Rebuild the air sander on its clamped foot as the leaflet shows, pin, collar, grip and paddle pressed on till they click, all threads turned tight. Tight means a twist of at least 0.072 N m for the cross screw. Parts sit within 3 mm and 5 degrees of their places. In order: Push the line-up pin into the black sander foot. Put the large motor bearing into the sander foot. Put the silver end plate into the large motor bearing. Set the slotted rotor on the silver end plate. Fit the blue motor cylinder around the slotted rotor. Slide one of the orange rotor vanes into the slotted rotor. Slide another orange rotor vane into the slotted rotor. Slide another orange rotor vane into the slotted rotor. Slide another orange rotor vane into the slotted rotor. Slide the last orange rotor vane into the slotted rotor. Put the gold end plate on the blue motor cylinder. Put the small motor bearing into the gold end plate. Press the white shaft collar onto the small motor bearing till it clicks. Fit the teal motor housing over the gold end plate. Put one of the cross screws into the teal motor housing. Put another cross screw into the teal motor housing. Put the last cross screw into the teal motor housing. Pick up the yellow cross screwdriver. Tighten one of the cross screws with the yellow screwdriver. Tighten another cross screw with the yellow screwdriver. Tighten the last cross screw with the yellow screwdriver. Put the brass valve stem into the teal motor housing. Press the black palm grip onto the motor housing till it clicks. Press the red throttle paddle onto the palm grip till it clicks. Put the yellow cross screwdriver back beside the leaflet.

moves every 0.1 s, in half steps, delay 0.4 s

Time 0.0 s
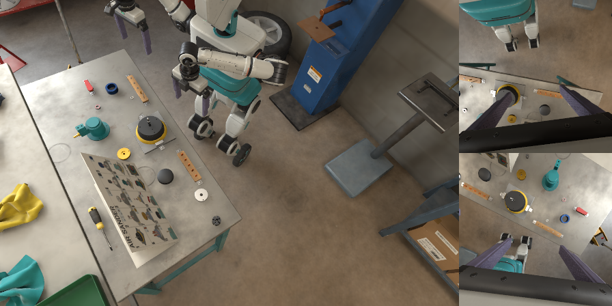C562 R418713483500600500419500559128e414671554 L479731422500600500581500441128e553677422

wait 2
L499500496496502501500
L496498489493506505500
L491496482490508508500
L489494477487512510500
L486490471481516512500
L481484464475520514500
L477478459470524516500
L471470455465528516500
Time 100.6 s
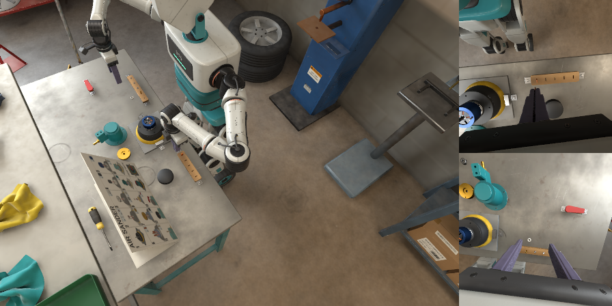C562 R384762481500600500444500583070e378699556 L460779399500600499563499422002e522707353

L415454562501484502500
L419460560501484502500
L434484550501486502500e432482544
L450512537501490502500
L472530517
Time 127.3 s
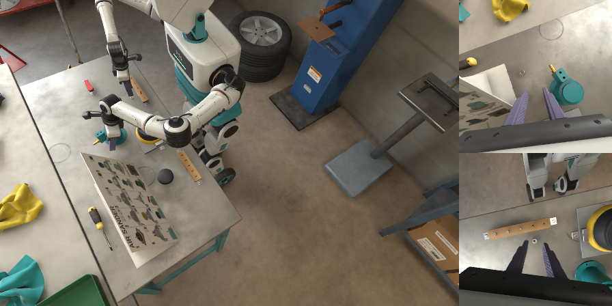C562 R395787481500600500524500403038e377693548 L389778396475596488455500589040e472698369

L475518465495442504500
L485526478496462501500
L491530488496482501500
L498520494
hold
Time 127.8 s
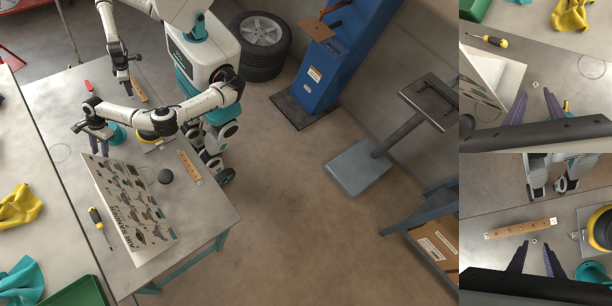C562 R395787481500600500524500403038e377692548 L380781384487595470409500542044e460700380

L500500500500500500500
hold
hold
hold
hold
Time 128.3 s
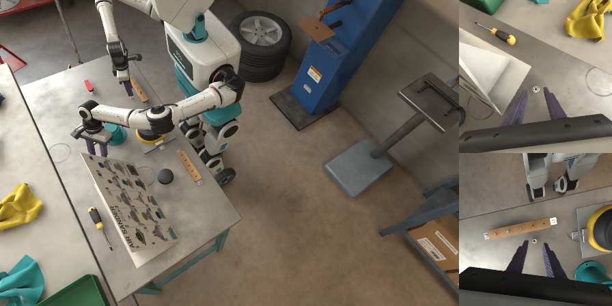C562 R395787481500600500524500403038e377692548 L379786382490594467404500530044e456705385

L498516494
L496532491
L495544487
L496546484
L496542484501500502500
L496532489
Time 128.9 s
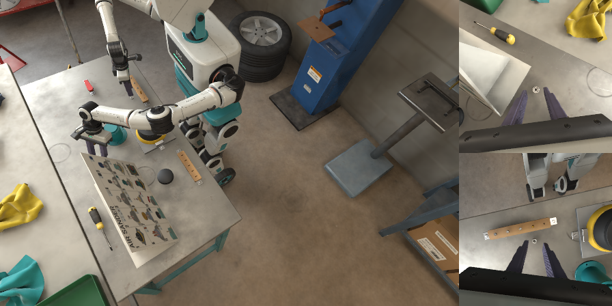C562 R395787481500600500524500403038e377692548 L378788381490594467404500529044e455706385

L498516494
hold
hold
hold
L500500500500500500460
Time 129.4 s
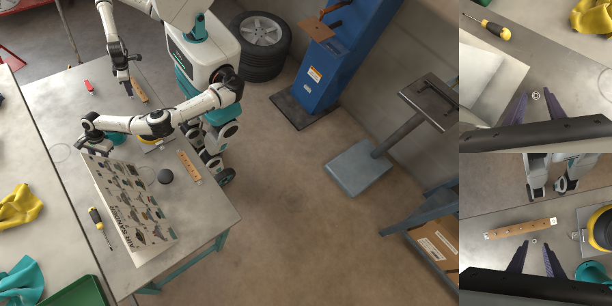C562 R395787481500600500524500403038e377692548 L377799377490594468404500529044e455713386

L500500500500500500460
L500500500500500500460
hold
L500500500500500500467
hold
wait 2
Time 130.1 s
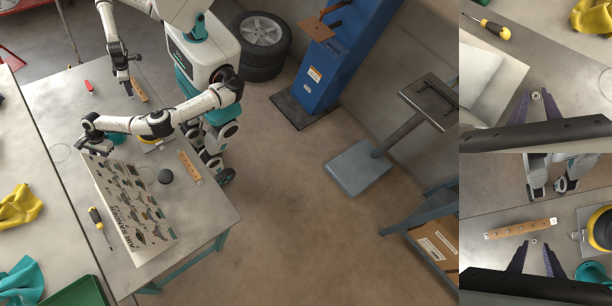C562 R395787481500600500524500403038e377692548 L377799377490594468404500529023e455713386

L500482500
L501462504500502500500
L513446516500508500500
L530442531500514500500
L548448550499522498500
L563456565501530497500
L568458574501534497500
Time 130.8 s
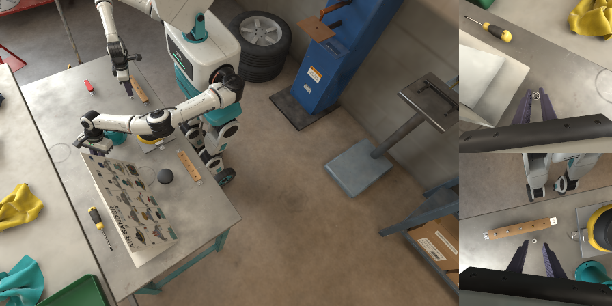C562 R395787481500600500524500403038e377692548 L377795378489594467405500530020e455711385

L569460576501534497500e536454477
L569460576501534497500
L572460577501534497500
L572460577501534497500
L569462576501534497500
